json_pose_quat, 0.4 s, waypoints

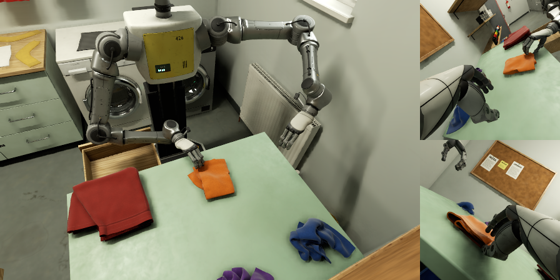R 462 7 830, 68 19 -71, 68 19 70, 30, tips 15 28 134, 25 74 135, 6 74 136, -11 75 131. L 592 375 992, 7 -16 -98, -42 89 -17, 50, tips 13 -18 134, 25 -84 135, 7 -84 135, -11 -84 132. Base. Camera 1065 -230 1748, -59 29 -75, 39 92 5
{"right": {"position": [0.462, 0.007, 0.830], "rotation": [0.230, 0.560, 0.735, 0.304], "gripper": 0.030, "thumb": [0.015, 0.028, 0.134], "index": [0.025, 0.074, 0.135], "middle": [0.006, 0.074, 0.136], "ring": [-0.011, 0.075, 0.131]}, "left": {"position": [0.592, 0.375, 0.992], "rotation": [0.019, -0.217, 0.972, -0.085], "gripper": 0.050, "thumb": [0.013, -0.018, 0.134], "index": [0.025, -0.084, 0.135], "middle": [0.007, -0.084, 0.135], "ring": [-0.011, -0.084, 0.132]}, "base": [0.000, 0.000, 0.000]}

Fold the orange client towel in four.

{"right": {"position": [0.466, 0.008, 0.839], "gripper": 0.031, "thumb": [0.015, 0.027, 0.134], "middle": [0.006, 0.074, 0.135]}}
